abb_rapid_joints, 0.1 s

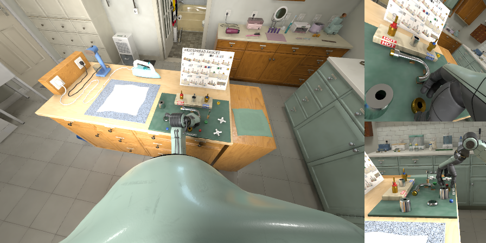R joints 9 3 125 -26 -99 35, 515 -141 52, 0 0 -100, 59 -81 0, 44, tips 19 25 149, 31 87 150, 8 88 150, -14 49 80. Torso joints 654. Camera 100 -13 762, 55 -10 -83, -18 -98 0
MoveAbsJ [8.7,2.6,124.8,-25.6,-98.6,34.8], vmax, fine, tool0;
g_MoveTo 43.5;
Set_thumb [19.4,24.9,148.7];
Set_index [30.6,87.4,149.7];
Set_middle [8.3,87.7,149.7];
Set_ring [-13.6,48.9,79.9];
Set_torso [654.2];

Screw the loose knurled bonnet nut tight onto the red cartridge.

MoveAbsJ [8.7,2.3,124.3,-25.6,-97.7,35.2], vmax, fine, tool0;
g_MoveTo 43.8;
Set_thumb [19.5,24.7,148.7];
Set_index [31.0,87.7,149.7];
Set_middle [8.2,87.9,150.0];
Set_ring [-13.6,49.0,80.0];
